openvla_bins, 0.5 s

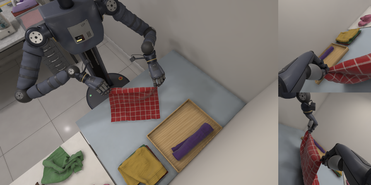R -188 -15 988, 54 58 61, 73 3 -68, 0, tips 13 51 123, 23 53 126, 1 51 127, -13 47 122, -27 49 109. L 99 -45 977, 17 69 70, -31 -64 70, 0, tips 15 -45 124, 22 -49 125, 2 -48 126, -12 -47 122, -28 -49 109. Base. Camera 1835, -8 -48 -88

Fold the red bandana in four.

128 116 159 131 114 122 0 128 128 128 128 128 128 128 128 128 128 128 128 128 128 128 128 116 159 129 126 125 1 128 128 128 128 128 128 128 128 128 128 128 128 128 128 128 128 128 128
